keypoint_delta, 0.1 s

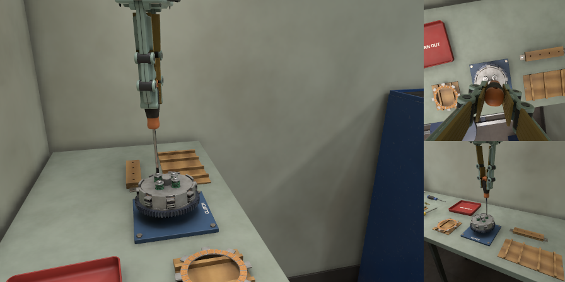R -120 124 657, -1 100 0, 6 0 100, 31. Base. Camera 395, 0 32 95, 100 0 0

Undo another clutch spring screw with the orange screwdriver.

R500502500517500509487500487 B500500500
